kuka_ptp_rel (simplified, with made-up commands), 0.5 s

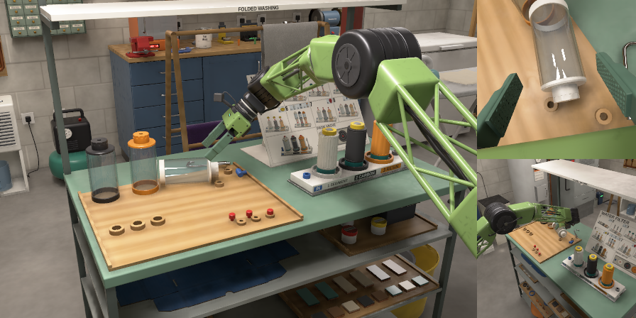R joints 0 57 57 50 63 -98, 1145 168 108, 17 68 -71, 97 -25 0, 92. Torso joints 546. Base. Camera -56 568 592, 86 -35 -38, -38 -92 0

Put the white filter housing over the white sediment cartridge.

PTP_REL {A1 -1.01, A2 2.70, A3 0.47, A4 1.42, A5 -2.44, A6 -2.53}
